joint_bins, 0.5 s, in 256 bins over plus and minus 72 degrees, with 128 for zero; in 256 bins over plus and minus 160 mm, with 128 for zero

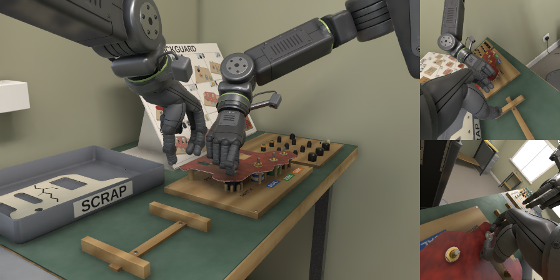R joints 78 14 -109 75 129 -56 -88, 433 41 28, -4 5 -100, -63 77 6, 11, tips 14 22 90, 15 56 91, 6 36 61, -8 33 54, -18 33 49. L joints 82 73 -105 129 83 -38 -14, 383 178 108, 0 0 -100, -38 92 0, 40, tips 13 -13 104, 20 -66 105, 6 -65 105, -8 -34 56, -18 -33 50. Torso joints 797. Base. Camera -68 461 273, 78 -57 -26, -59 -81 1

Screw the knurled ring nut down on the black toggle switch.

131 142 124 151 126 161 161 0 129 136 125 129 121 126 128 128 126 128 128 126 129 128 127 128 128 128 128 127 128 129 125 128 128 128 128 128 128 128 128 128 128 128 128 128 128 128 128 128 128 128
